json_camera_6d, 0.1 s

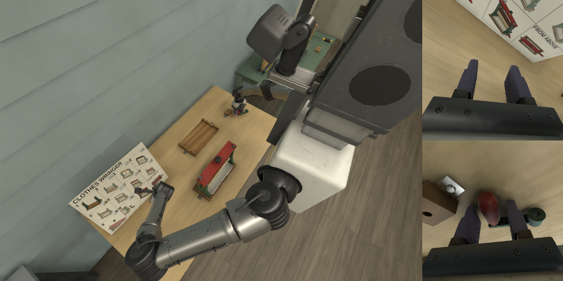R 208 -220 1548, 7 68 73, 87 -40 29, 44. L -283 282 1040, -43 33 84, 23 -86 46, 44. Base. Camera 1203, 4 -53 -85
{"right": {"position": [0.208, -0.220, 1.548], "rotation": [-0.490, -0.616, 0.617, 0.869, -0.398, 0.293], "gripper": 0.044}, "left": {"position": [-0.283, 0.282, 1.040], "rotation": [-0.874, -0.387, -0.294, 0.227, -0.860, 0.458], "gripper": 0.044}, "base": [0.000, 0.000, 0.000]}

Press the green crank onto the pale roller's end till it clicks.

{"right": {"position": [0.208, -0.218, 1.548], "rotation": [-0.492, -0.615, 0.616, 0.868, -0.400, 0.294], "gripper": 0.004}, "left": {"position": [-0.283, 0.281, 1.040], "rotation": [-0.874, -0.387, -0.294, 0.227, -0.860, 0.458], "gripper": 0.044}, "base": [0.000, 0.000, 0.000]}
